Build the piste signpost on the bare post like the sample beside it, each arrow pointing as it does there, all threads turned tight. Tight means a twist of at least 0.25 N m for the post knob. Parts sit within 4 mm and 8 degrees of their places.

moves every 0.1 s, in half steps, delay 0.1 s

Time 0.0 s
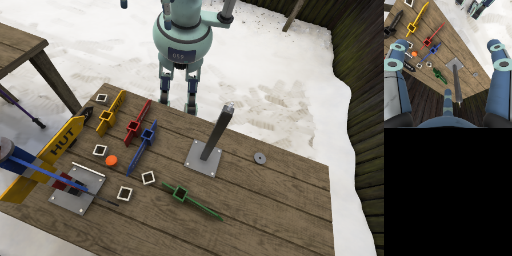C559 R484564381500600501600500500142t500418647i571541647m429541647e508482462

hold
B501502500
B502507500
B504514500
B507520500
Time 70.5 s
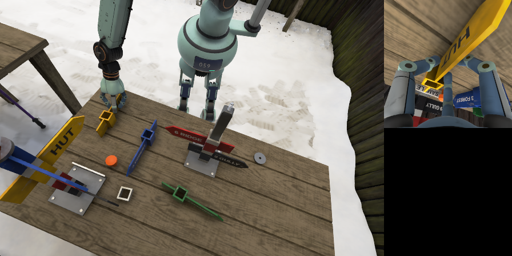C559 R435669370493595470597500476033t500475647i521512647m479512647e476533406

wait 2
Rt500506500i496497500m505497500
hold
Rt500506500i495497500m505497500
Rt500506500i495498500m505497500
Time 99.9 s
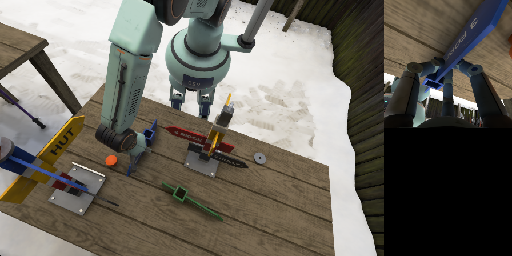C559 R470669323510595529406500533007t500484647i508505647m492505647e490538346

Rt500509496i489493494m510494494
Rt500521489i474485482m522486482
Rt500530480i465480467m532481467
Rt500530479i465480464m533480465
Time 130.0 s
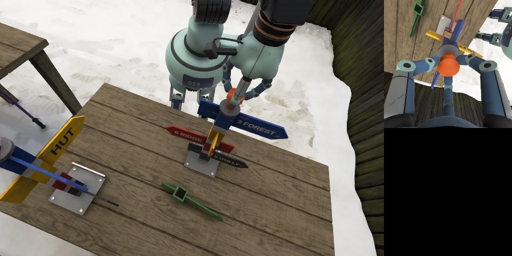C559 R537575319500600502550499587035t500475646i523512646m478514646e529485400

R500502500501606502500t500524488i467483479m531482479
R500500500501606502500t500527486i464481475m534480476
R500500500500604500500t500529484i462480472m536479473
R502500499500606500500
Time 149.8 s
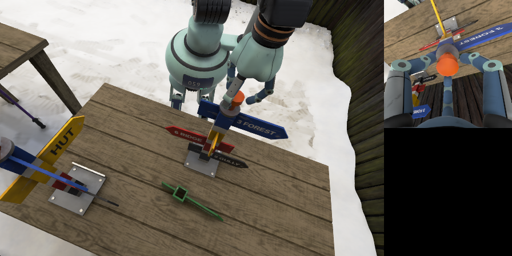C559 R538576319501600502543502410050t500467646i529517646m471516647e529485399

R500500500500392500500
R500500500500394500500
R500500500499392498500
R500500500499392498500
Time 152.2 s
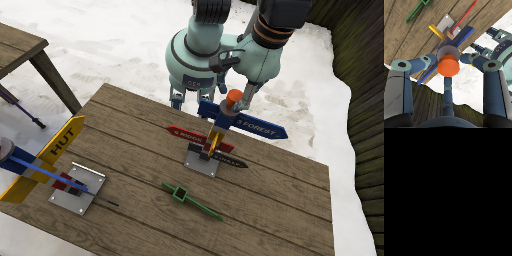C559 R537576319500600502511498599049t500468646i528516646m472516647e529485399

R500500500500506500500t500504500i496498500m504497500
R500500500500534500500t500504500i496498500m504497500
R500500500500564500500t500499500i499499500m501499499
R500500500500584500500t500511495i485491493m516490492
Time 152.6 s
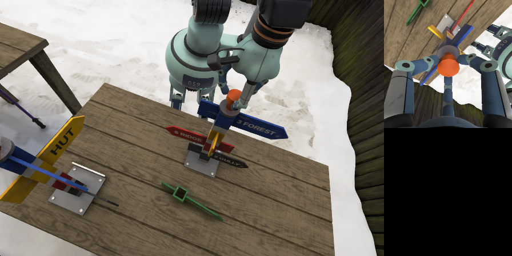C559 R537576319500600502522498598039t500473646i524514647m476514647e529485399

R500500500500600500500t500522489i471484483m528483482
R499500498501604502500t500525488i468484480m531481480
R499498498501608502500t500521491i471486484m527483484
R500498500501608502500t500524488i467484479m531480479
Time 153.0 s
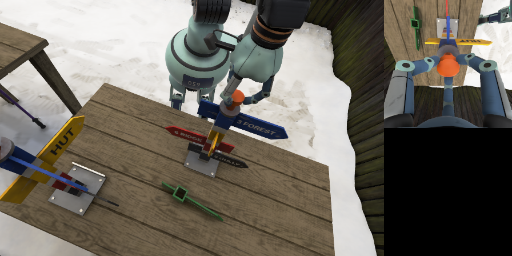C559 R537576319500600502580498559035t500475645i524512646m479514646e529485399

R500498500501608502500t500527486i464483476m533478476
R500498500501608502500t500528485i463482475m534478475
R500498500499608503500
R502498499498606501500i463483475m533478476
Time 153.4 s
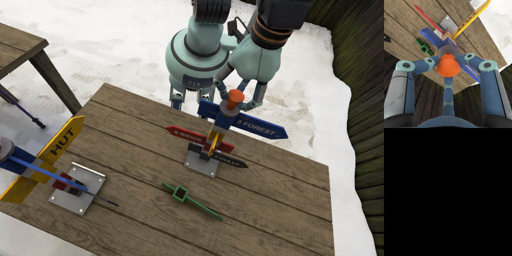C559 R537576319500600502598500482035t500475645i523512646m479513646e529485399

R501498497500606500500
R501498497501610502500t500527485i464484476
R501498497501608502500
R501498497500608500500
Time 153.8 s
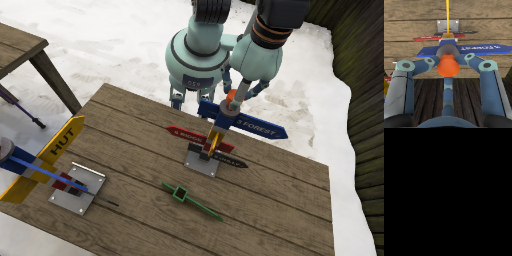C559 R537576319500600502555501417035t500475645i523511646m479513646e529485399

R499498498500608500500
R499498498501606502500
R501498497501606502500
R501498497500608500500
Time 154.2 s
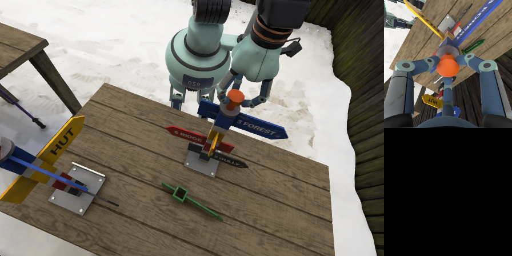C559 R537577319500600502478502402035t500474645i523511645m478513646e529485399

R499498498500610500500t500529485i464484476m535479475
R499498498501606502500
R499498498501606502500
R499498498500608500500
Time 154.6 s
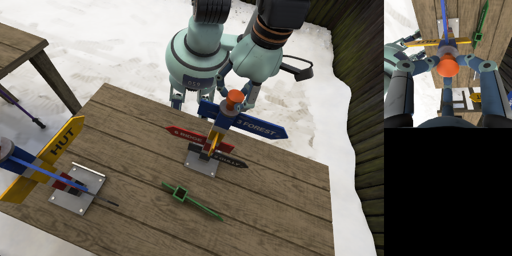C559 R537577319500600502414501449035t500475645i522512645m478512646e529485399

R499498498500608500500
R499498498501606502500
R499498498501608502500t500527486i465484477m535479476
R499498498500606500500
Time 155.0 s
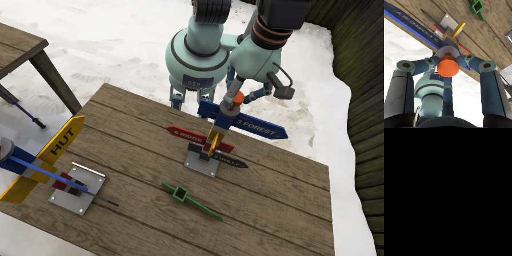C559 R537577319500600502404500528035t500475645i522512645m477512646e529485399

R499498498500606500500
R500498500501594502500i467483478m534480477
R500498500501578502500
R500498500498544501500t500523489i469485481m531481480
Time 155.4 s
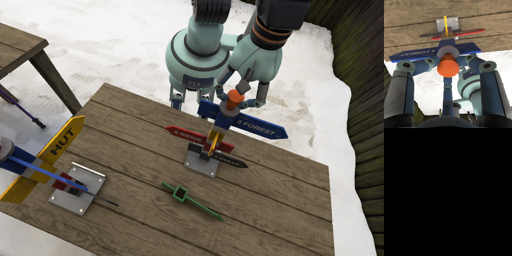C559 R537577319501600502451499587035t500475645i522513645m477513646e529485399

Rt500517492i476489487m524485486
Rt500518492i475488486m526484485
hold
Ri475488487
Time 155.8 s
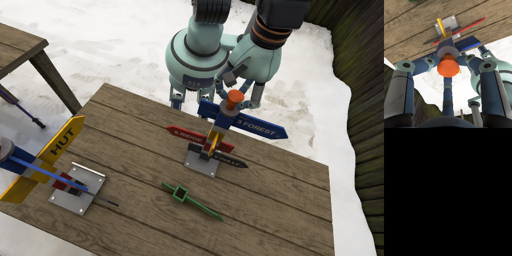C559 R537577319501600501468499595035t500475645i522513646m477513646e528485399

Rt500519491i474488485m527484484
Rt500510496i486493494m515491494
Rt500501500i499500500m501500500
Rt500498500i502501500m498501500
R500500500500498500500t500496500i503502500m497502500
R500500500500480500500t500496500i503502500m497502500
R500500500500452500500t500497500i502501500
R500500500500426500500t500498500i502501500m497501500
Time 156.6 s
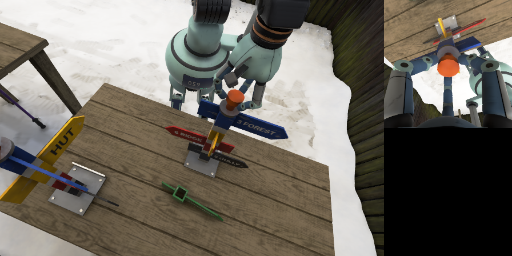C559 R537576319501600501462499593044t500471646i525515646m474515647e529485399

R500500500500406500500t500498500i502501500
R500500500500396500500t500498501m499501500
R500500500500392500500t500498501i502501501
R500500500501394497500
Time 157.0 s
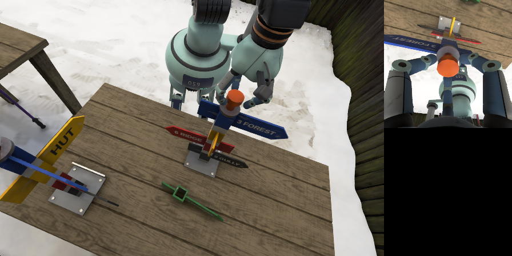C559 R537576319500600501413499549049t500468646i528516646m471516647e529485399

R500500500501394497500i501500500
R500500500499394498500
R500500500499396498500
R500500500499394498500
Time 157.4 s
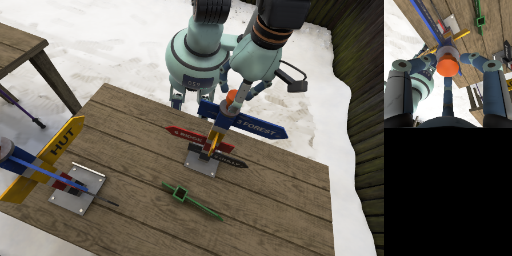C559 R537576319500600502404501471050t500467647i529517647m471517647e529485399

R500500500500394500500
R500500500500392500500
R500500500499392498500
R500500500499392498500
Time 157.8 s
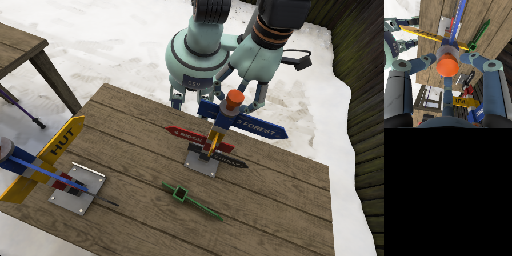C559 R537576319500600502455502411050t500467647i529517646m471517647e529485399

R500500500500392500500
R500500500500394500500
R500500500499392498500
R500500500499392498500
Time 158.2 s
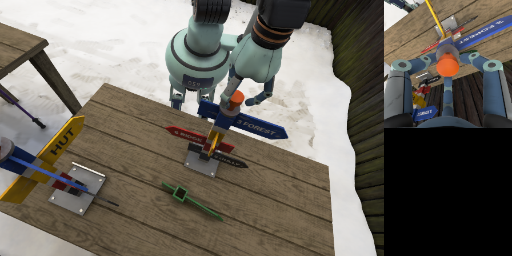C559 R537576319500600501533501406050t500467647i529517646m472517647e529485399

R500500500500394500500
R500500500500394500500
R500500500500392500500
R500500500500394500500
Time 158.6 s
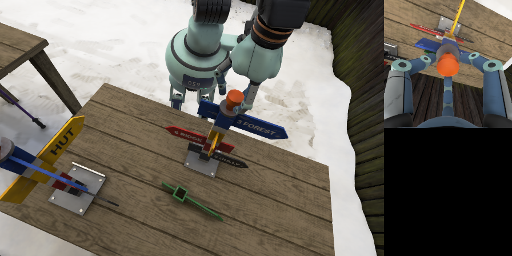C559 R537576319500600501591500460050t500467647i529517646m472517647e529485399

R500500500500394500500
R500500500499394498500
R500500500501394497500
R500500500500394500500
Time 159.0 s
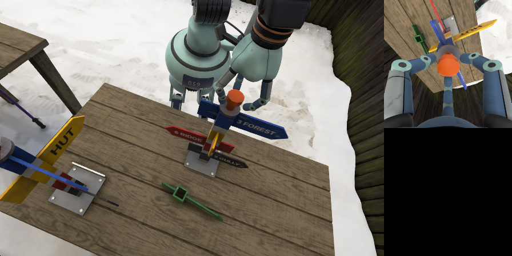C559 R537576319500600501592499539050t500467647i529517646m472517647e529485399

R499500498500392500500
R500500500499400498500
R500500500499416498500
R500500500500438500500
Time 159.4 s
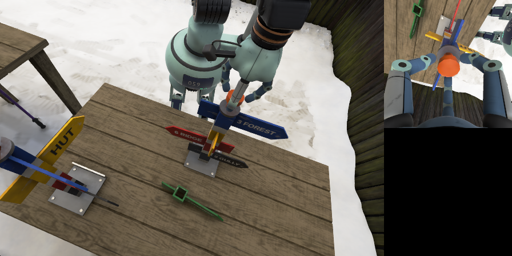C559 R537577319500600502538498593050t500467647i529517646m472517647e529485399

R500500500500472500500
hold
hold
Rt500505500i496498500m505497500
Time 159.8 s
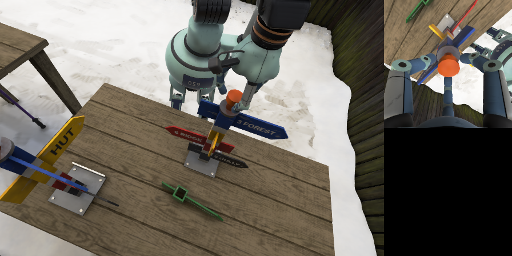C559 R537576319500600502510498599050t500467647i529517646m471517647e529485399

R500500500500502500500
Rt500505500i496498500m505497500
R500500500500506500500t500505500i496498500m505497500
R500500500500532500500t500504500i496498500m501500500
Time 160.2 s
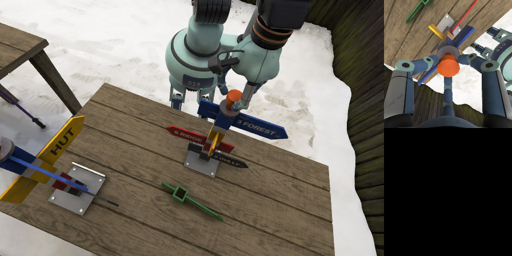C559 R537576319500600502512498599041t500472647i525515646m476514647e529485399

R500500500500564500500t500501500i499499500m502498499
R500500500501588502500t500511495i486492494m515490493
R500500500501600502500t500518492i478488489m523485488
R500500500501604502500t500518492i477488488m523486488
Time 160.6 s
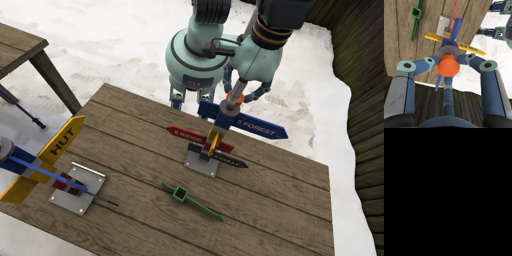C559 R537577319500600502559498580037t500475646i524513646m478514647e529485399

R500500500501608502500t500515494i479490490m519487490
R500500500501606502500t500517492i477490488m521486488
R500498500498606501500t500519491i475489487m523485487
R500498500498606501500t500517493i477490489m521486489
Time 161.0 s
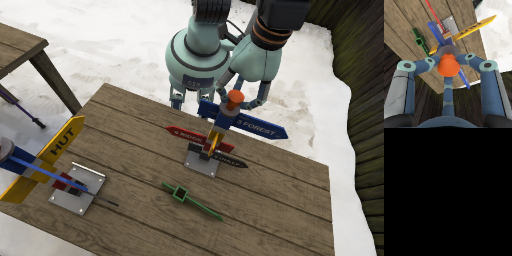C559 R537577319500600502599500512036t500475646i524512646m478513646e529485399

R502498499501606502500t500515494i479492491m518488491
R502500499503608501500t500517493i477490489m520486489
R502500499500608500500t500515494i479492491m518488491
R502498499500608500500t500517492i477491489m520487489
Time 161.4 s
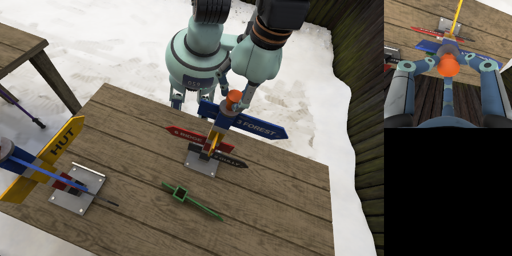C559 R537577319500600502577501437036t500475646i524512646m478513646e529485399

R502498499501608502500t500519491i475490488m522486488
R501500497501610502500t500520491i474490487m523485487
R501500497500610500500
R501498497500606500500
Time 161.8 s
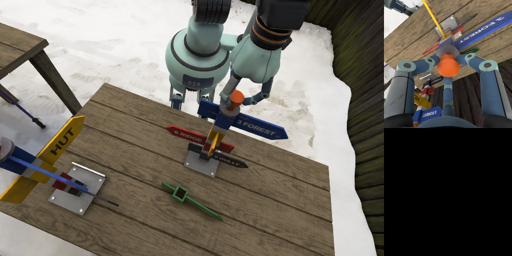C559 R537577319500600502507502400036t500475646i524512646m478513646e529485399

R501498497501600502500
R501500497501578502500
R501498497500552500500
R500498496498538501500
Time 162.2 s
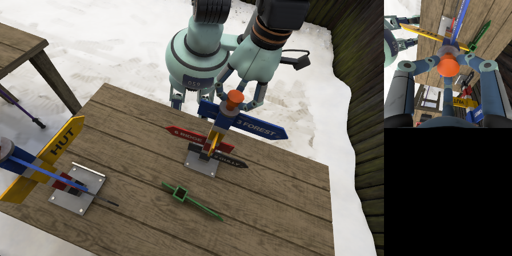C559 R537577319500600502445502417036t500475646i524512646m478513646e529485399

R500500500500494500500
hold
R499500498
hold
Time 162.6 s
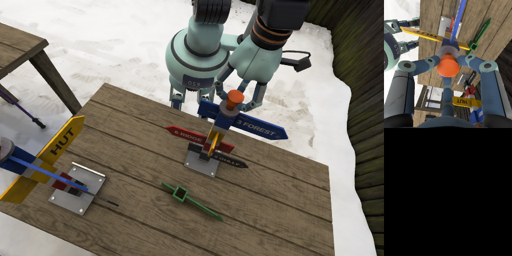C559 R537577319500600502444502417035t500475646i522513646m477512646e529485399

hold
R500500500500508500500t500521490i474487486m527485485
R500500500500516500500t500522489i473487485m528485484
R499500498500522500500t500526486i469485481m531482480
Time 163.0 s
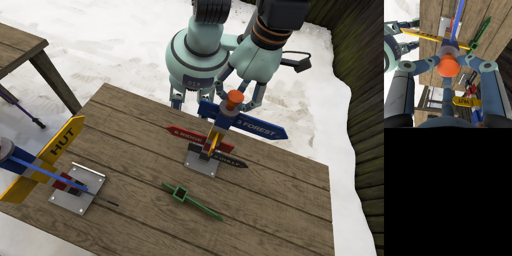C559 R537577319500600502439502421035t500475646i523513646m478513646e529485399

R499500498500528500500t500529484i465483477m534479476
R499500498500530500500t500530483i463483475m535478474
R499500498500528500500i462483474
R499500498500522500500
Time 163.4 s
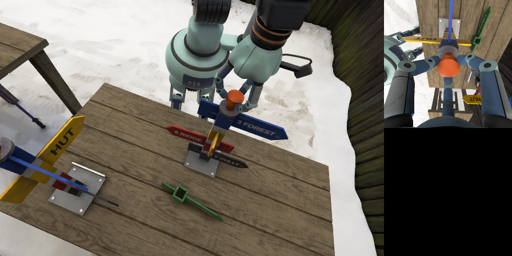C559 R537577319500600502426502433035t500475646i523512646m478513646e529485399

R499500498500514500500
R499500498500510500500t500530482m536477473
R499500498500512500500
R499500498500512500500
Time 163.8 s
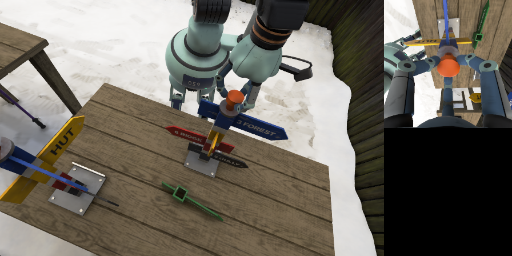C559 R538577319500600502419501441035t500476646i523512646m478513646e529485399

R499500498500510500500
R499500498500510500500i461483474
R499500498500512500500
R499500498502512499500
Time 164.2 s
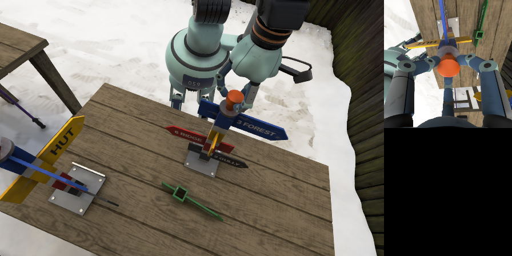C559 R538577319500600502415501447035t500476646i523513646m478513646e529485399

R499498498502510499500
R497498499500510500500
R497500499500512500500
R499500498500520500500
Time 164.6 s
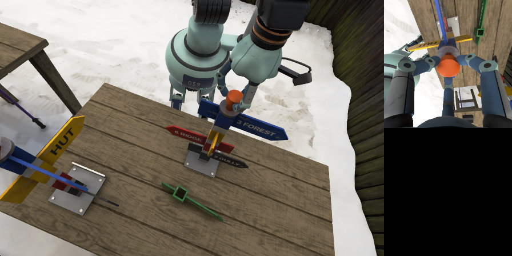C559 R538577319500600502412501453035t500476646i523512646m479513646e529485399

R499498498500526500500
R497498499500530500500
R497500499500530500500
R497500499500530500500
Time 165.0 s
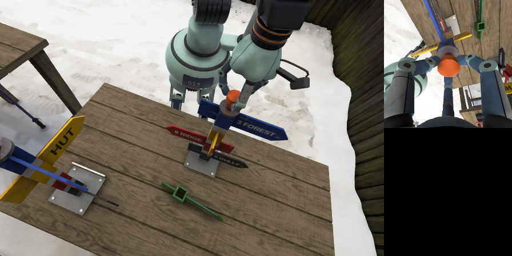C559 R538577319500600502405501470035t500476646i523512646m479513646e529485399

R497498499500530500500
R497498499503530501500
R497500499503530501500i460484473m534475473
R500500500500498500500
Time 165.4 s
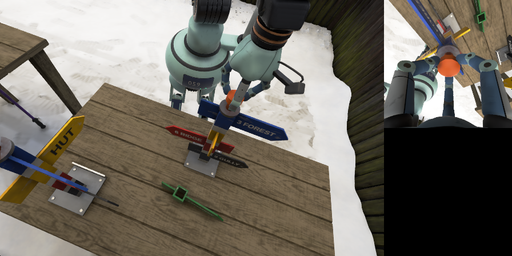C559 R538577319500600503400500490035t500476646i525510645m480515646e529485399

Ri458488474m532473474
hold
hold
hold
R497500499500506500500i459486473m533473473
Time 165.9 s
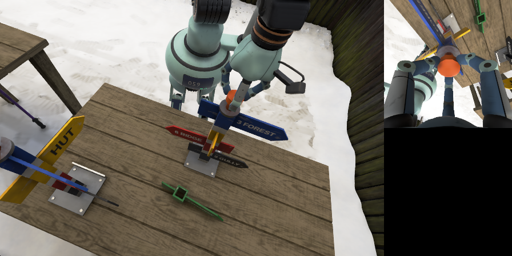C559 R538577319500600502401500486035t500476645i524512646m480514646e529485399

R497500499500508500500
hold
Ri458488473m532472473
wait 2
Rt500494499i496501497m501497497
Rt500482499i511506499m490506499
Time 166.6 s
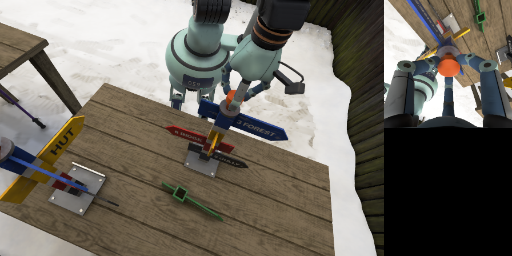C559 R538577319500600502401500488035t500476645i524511646m480514646e529485399

R500500500t500483499m491506498
Rt500482499i513508500m490508499
R501500502500502500500t500496501i508506501m490505501
R500500500t500503502i502503502m494501502
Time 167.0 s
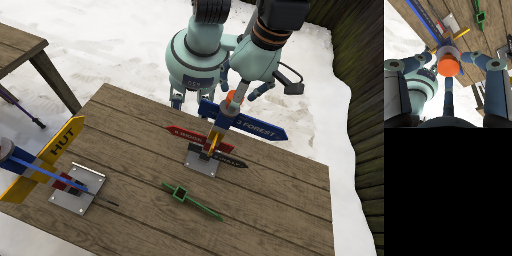C559 R537577319500600502401500489062t500457644i534517645m471520644e529485399

Rt500506502i498501502m498499502
hold
hold
Rm500499500
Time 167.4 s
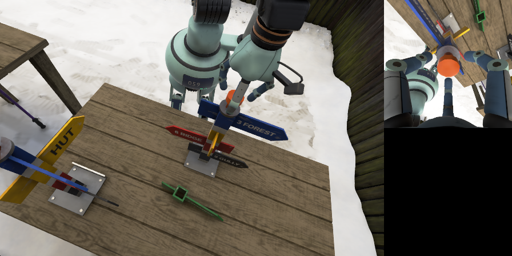C559 R538577319500600502400500490064t500460646i535520647m466521646e529485399

Rm500499500
hold
R500498500
R500484500500502500500
R498464501
R498432510
R498406525
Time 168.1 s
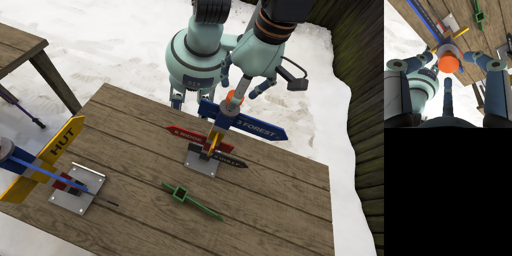C559 R537573319500600502400500491064t500460646i535520647m465520646e528484401

R497402554
R495418574
R495444570
R497472549
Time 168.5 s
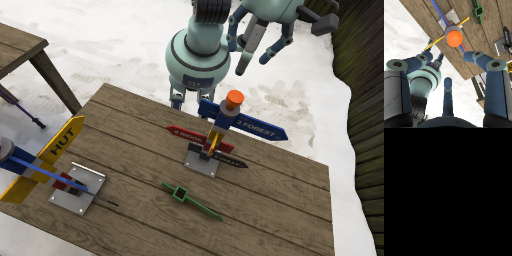C559 R536553330500600501400500491064t500460646i535520647m466520646e527482415

R499490524
R499498507
R500500500
R500500500
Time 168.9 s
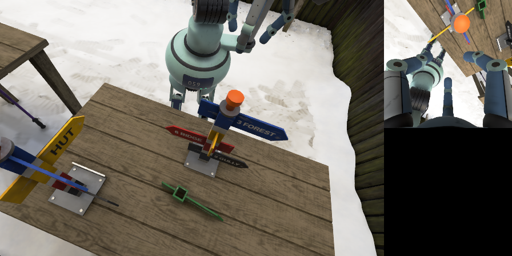C559 R536550337500600502400500491064t500460646i535520647m466520646e526481422

hold
hold
hold
hold
